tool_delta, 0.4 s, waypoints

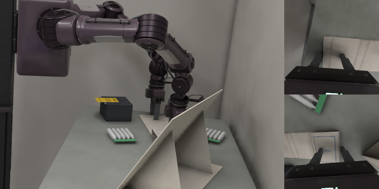R 175 581 1667, -4 98 17, 22 18 -96, 60. L 114 603 1950, 1 100 -4, 21 -5 -98, 61. Base. Camera 617, 3 26 97, 99 -10 0

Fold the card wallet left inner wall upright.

R499501513497499500501 L501509494499500500499 B500500500
